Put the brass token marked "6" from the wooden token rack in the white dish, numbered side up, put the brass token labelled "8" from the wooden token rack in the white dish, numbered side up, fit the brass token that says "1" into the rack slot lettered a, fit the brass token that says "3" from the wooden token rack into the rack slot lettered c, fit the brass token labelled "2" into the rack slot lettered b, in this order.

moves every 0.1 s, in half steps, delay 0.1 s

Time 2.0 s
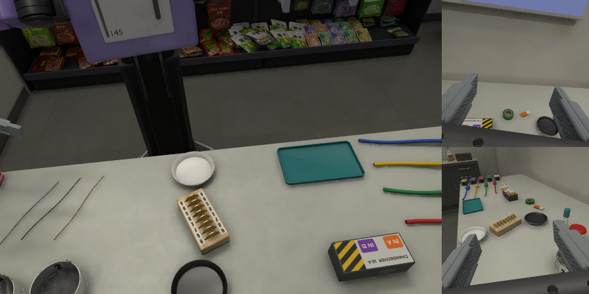C548 R389609353596518477479488403094e302593441 L536554377502517401400506499094e563580502

hold
L494508497502502498500
L484522494505504492500
L467546489512508485500
L447574483516514478500
L428600477523518468500
L412622471528522463500
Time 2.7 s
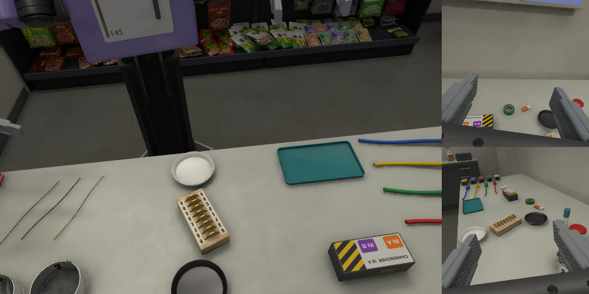C548 R389609353596518477479488403094e302593441 L532560375500521402401512502094e563579500

L403636468530524457500
L397642468532526457500
L397644470535528455500
L397644470535528455500
L397646470535528455500
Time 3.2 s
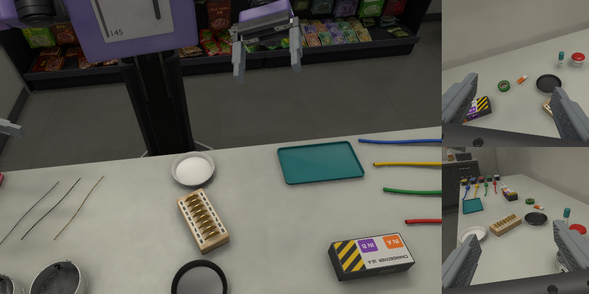C548 R389609353596518477479488403094e302593441 L513585369494542409409535522094e561568490

L397646470533526455500
L397648470533526455500
L397646470533526455500
L395646469534528457500
L395646469534528457500
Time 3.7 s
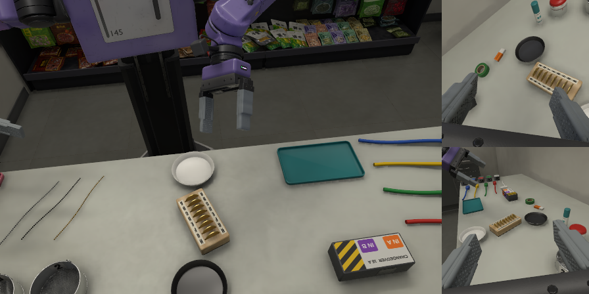C548 R389609353596518477479488403094e302593441 L494614362495563423429552547094e550554464

L400640472532526459500
L408628475528524461500
L424604480523520468500
L441578484517514476500
L463548490512508485500
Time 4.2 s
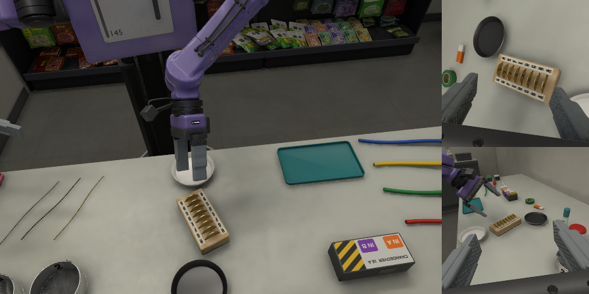C548 R389609352596518477479488403094e302593441 L475640356503579438454556569094e528553438

hold
hold
L498502500500502500500
hold
hold
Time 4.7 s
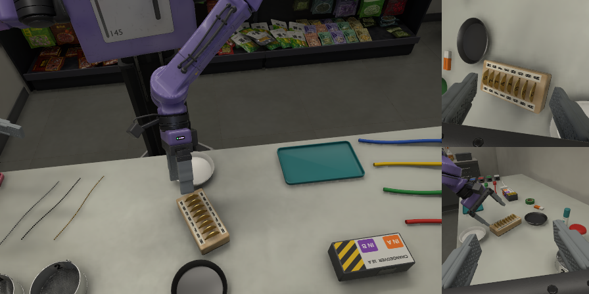C548 R389609353596518477479488403094e302593441 L470646355506582442461555574094e521556432

L502502500502500502460
L504508502509502511460
L506516505518504524460
L507526507528506537460
L512532505535506548460
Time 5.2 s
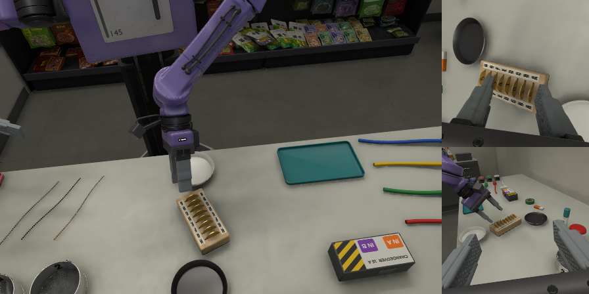C548 R389609353596518477479488403094e302593441 L471647355501584445459550576052e523557433

L514538505541508554487
L514538505541508556500
L512534505537508554500
L510528505530506545500
L506518505519506532500
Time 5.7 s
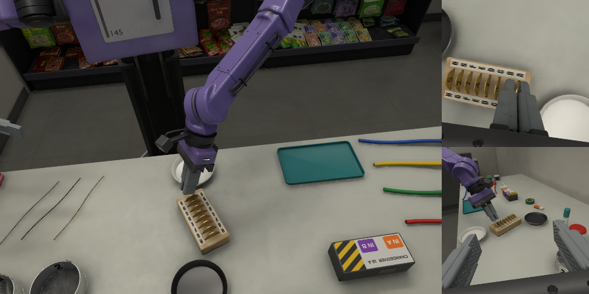C548 R389609353596518477479488403094e302593441 L473654357470590468452514586006e536572436

L504508502510504517500
hold
L500500500502500502500
hold
hold
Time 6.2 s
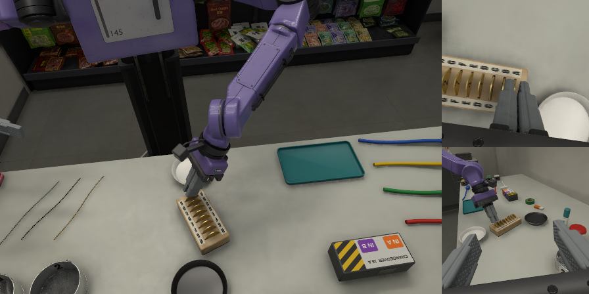C548 R389609353596518477479488403094e302593441 L474657357457587477453500588006e539579437

L498506500
L498514500
L498522500
L498524500
L500522500
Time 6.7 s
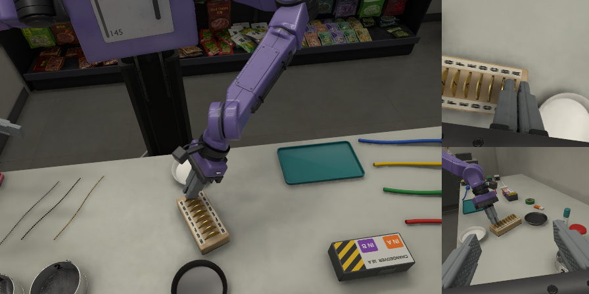C548 R389609353596518477479488403094e302593441 L473659357457587477453500588006e538580436

hold
L500508500
hold
hold
L500500500500498500494
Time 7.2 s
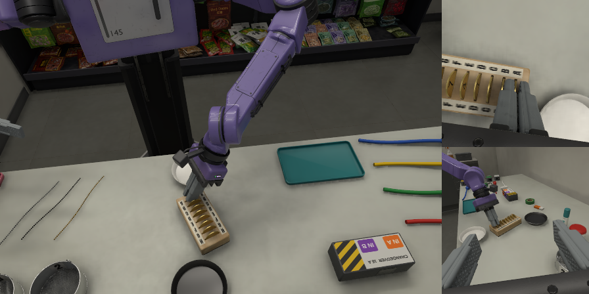C548 R389609353596518477479488403094e302593441 L473661357457587477453500588006e538582436

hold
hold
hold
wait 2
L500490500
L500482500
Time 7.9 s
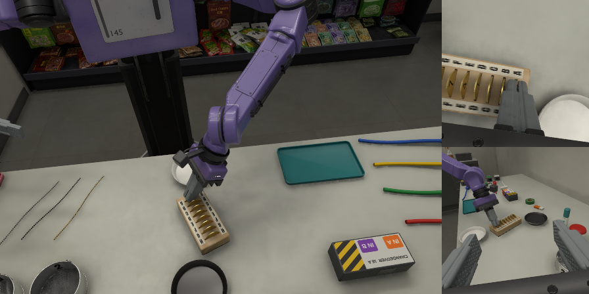C548 R389609353596518477479488403094e302593441 L473661357457587476452500588001e538582436

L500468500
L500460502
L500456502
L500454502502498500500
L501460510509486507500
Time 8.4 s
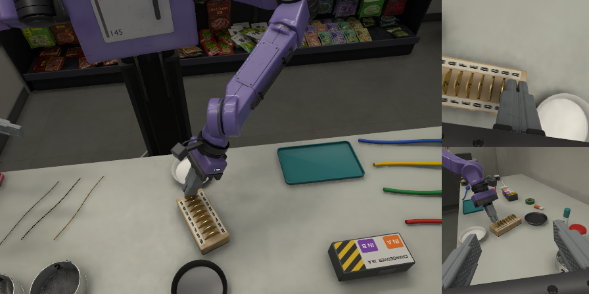C548 R389609353596518477479488403094e302593441 L473655357457587476452500588001e539579437

L500464522519472514500
L499472532528456523500
L498480540533444529500
L498490544537436532500
L497496548539434534500
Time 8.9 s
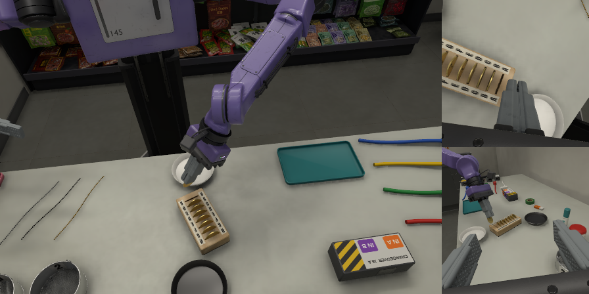C548 R389609353596518477479488403094e302593441 L473649362452585478434481572001e542576440

L497502550539434534500
L499506550539434534500
L499510552539434534500
L499516552541434534500
L496524556541434534500
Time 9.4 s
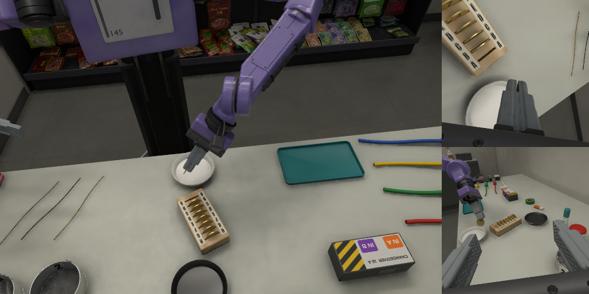C548 R389609353596518477479488403094e302593441 L472649371444579475418450529001e549577448

L496534558539434534500
L496544562537436532500
L496550560535440532500
L497546550530452525500
L498538538522464520500
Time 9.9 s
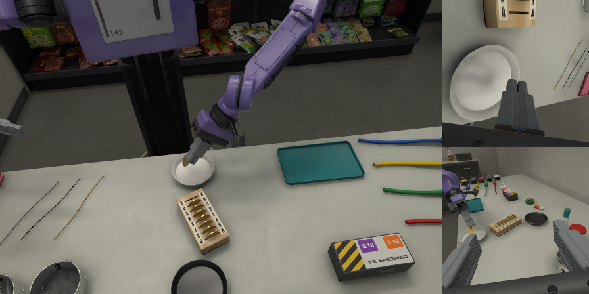C548 R389609353596518477479488403094e302593441 L472657383439572468430432480001e554580456

L498522522
L499512512
hold
hold
hold
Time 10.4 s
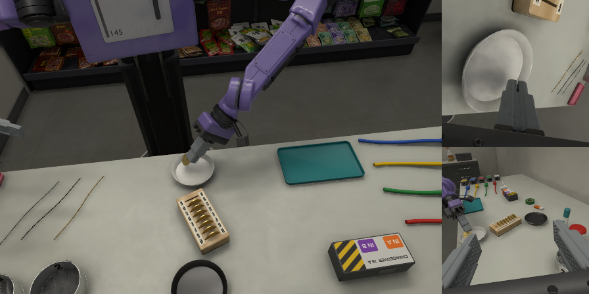C548 R389609353596518477479488403094e302593441 L471661386438571466438429467001e556581458

hold
L500504500
L500510500
L500514500
L500514500
L500514500500498500500
L500514500
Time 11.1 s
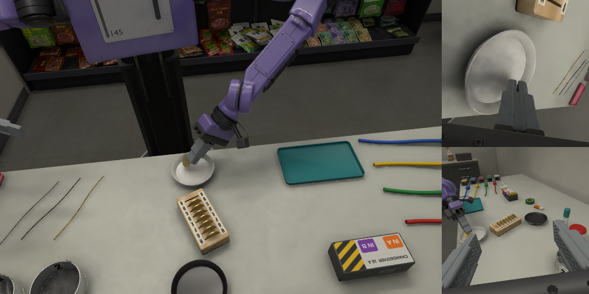C548 R389609353596518477479488403094e302593441 L471662386438571466438429467001e556582458

L500516500
L500516500
L500516500
L500500500500500500510
hold
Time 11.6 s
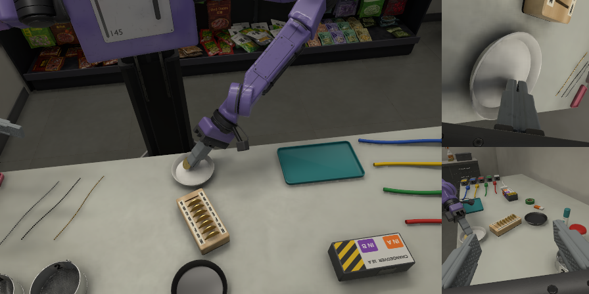C548 R389609353596518477479488403094e302593441 L471665386438570466438429466001e555583457

hold
hold
hold
hold
hold
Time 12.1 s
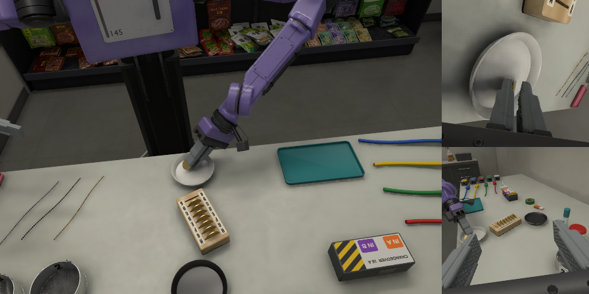C548 R389609353596518477479488403094e302593441 L471665386438571466438429466011e555583457

L506500503
L512500505
L517496510
L521492512498502500500
L520480504493512493500
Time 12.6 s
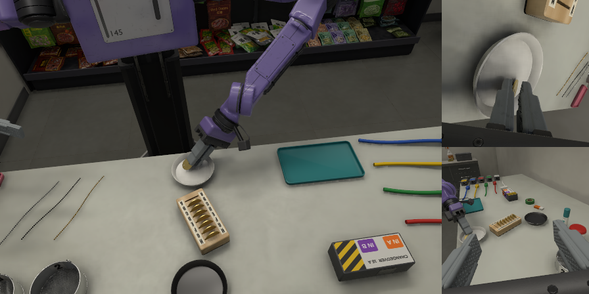C548 R389609353596518477479488403094e302593441 L472665387438571466438429466011e556583458

L517466492483526486500
L512454477474544477500
L510448465467556471497
L507452450463564468500
L504460440461566466500
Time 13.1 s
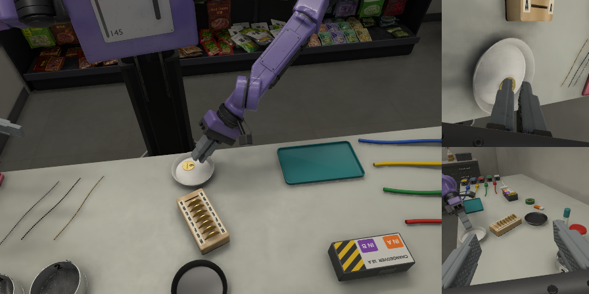C548 R389609353596518477479488403094e302593441 L476659385439573469427433487006e557582461

L503474428461566466500
L502484418461566466500
L501492412459566466500
L501496412459568466500
L501496412459568466500
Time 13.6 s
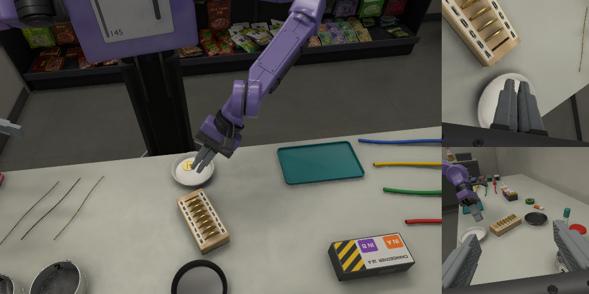C548 R389609353596518477479488403094e302593441 L477653371445580476419455537006e551580450

L501498414459568466500
L500504420461564468500
L499512430463558470500
L499518446470548475500
L500520462478536482500
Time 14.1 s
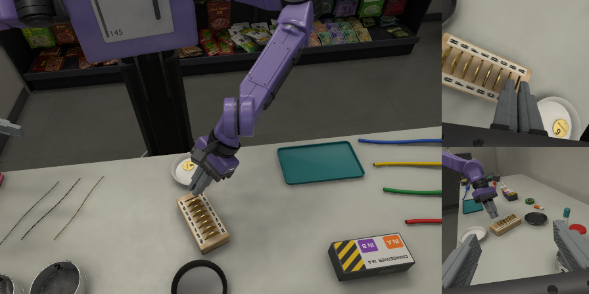C548 R389609352596518477479488403094e302593441 L477654355453585477439487578006e541581438

L502514478485522488500
hold
L500502496
hold
hold
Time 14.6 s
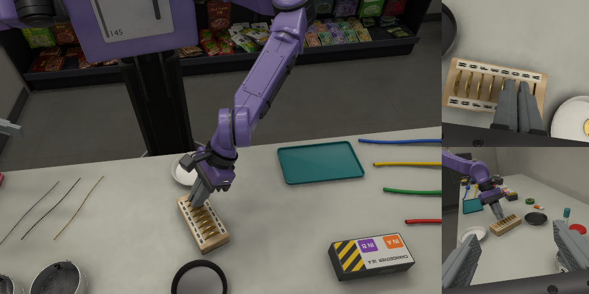C548 R389609353596518477479488403094e302593441 L477656350456587476452500588006e537583435

L500506498
L502514498
L502522498
L502524500
L500520500
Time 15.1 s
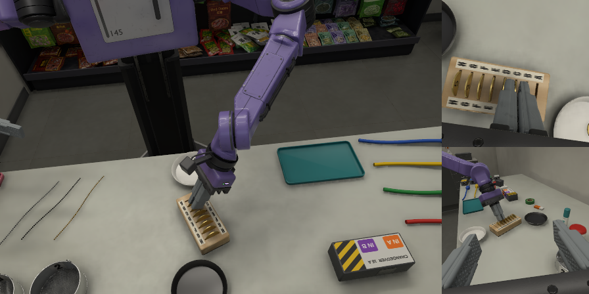C548 R389609353596518477479488403094e302593441 L477658350456587476452500588006e537584434

L500516500
L500508500
hold
hold
L500500500500500500494
hold
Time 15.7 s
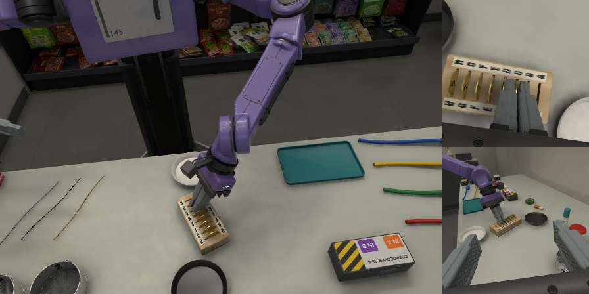C548 R389609353596518477479488403094e302593441 L477661350456586476452500588006e536585434

hold
L500500500
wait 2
L500490500
L500482500
L500468500
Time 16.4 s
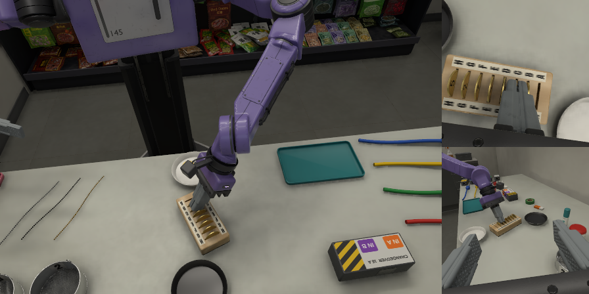C548 R389609353596518477479488403094e302593441 L477661350456587476452500588001e536585434

L500460500
L500456500
L500456502502498500500
L501458512509486507500
L500464522519472514500
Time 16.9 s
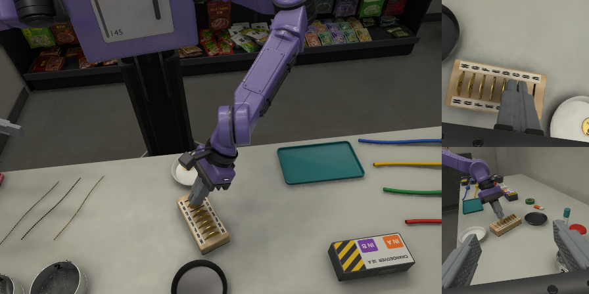C548 R389609353596518477479488403094e302593441 L477654350456587476452500588001e537582435

L499472532528456523500
L500482538533444529500
L500490544537438532500
L501496546539434534500e536494538
L501502550541434534500e536500538
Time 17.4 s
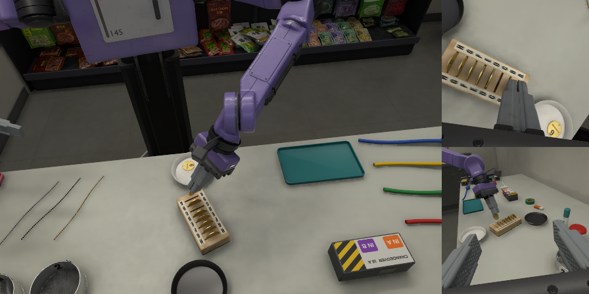C548 R389609353596518477479488403094e302593441 L477648355450584477431478569001e542580440

L501506550541434534500e536504540
L501512550541434534500e536508542
L501518550541434534500e534510542
L499524554541434534500e534506546
L498534558539436534500
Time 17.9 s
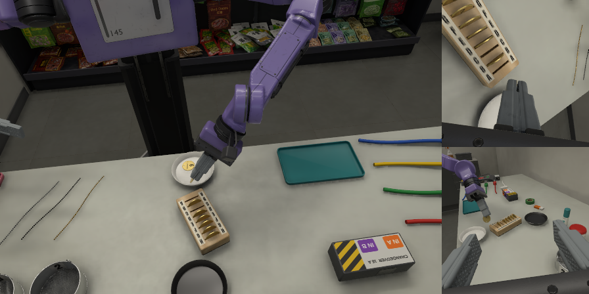C548 R389609353596518477479488403094e302593441 L477650365443578474418448524001e549580448

L498544562539438532500
L498550560537442532500
L499546550530452525500
L498538536522464518500
L500524522513478511500
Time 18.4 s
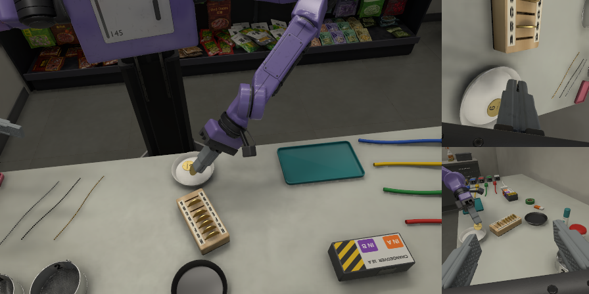C548 R389609353596518477479488403094e302593441 L477658376438572468432431477001e554583456

hold
hold
hold
hold
hold
L500504500
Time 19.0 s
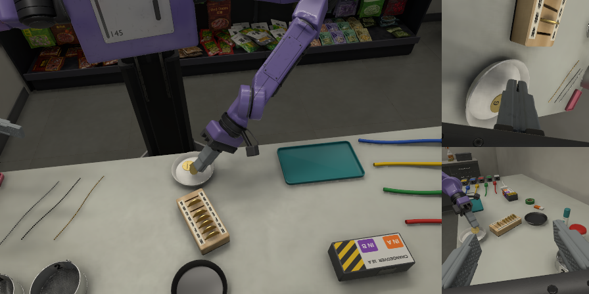C548 R389609353596518477479488403094e302593441 L477661379438570466438429466001e555583457

L500508500
L500512500
L500514500
L500516500
L500516500
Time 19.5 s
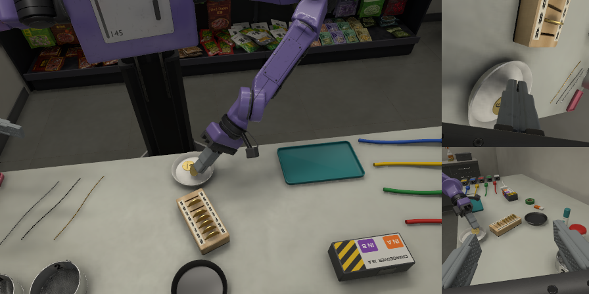C548 R389609353596518477479488403094e302593441 L477663379438571466438429466001e555584457

L500516500
L500514500
L500514500
L500514500500500500510
L500500500
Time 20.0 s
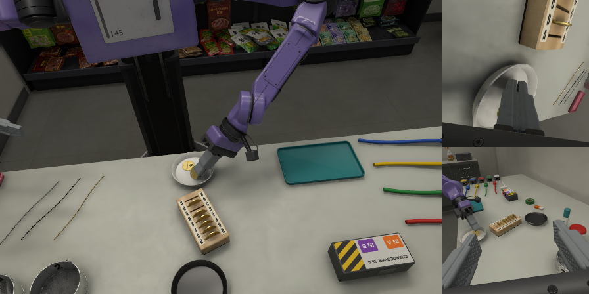C548 R389609353596518477479488403094e302593441 L477665379438570466438429467003e555586456

hold
hold
hold
hold
hold
